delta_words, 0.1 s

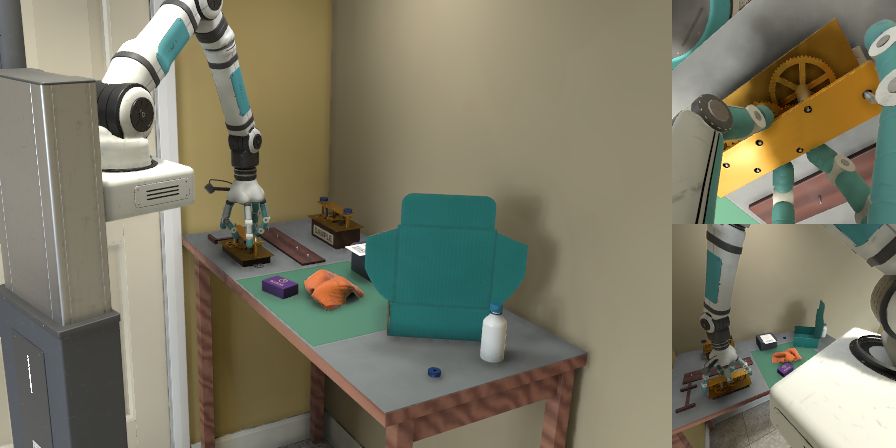R -229 595 1863, 0 100 0, 86 0 51, 37, tips 0 -27 147, 89 -29 145, 16 21 146, -16 21 146, -89 -29 145. Camera 663, 1 29 96, 100 -2 0

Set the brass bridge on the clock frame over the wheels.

R right 0 tipaway 0 close 15t500509497i500500500m501494499r499495499l500500500
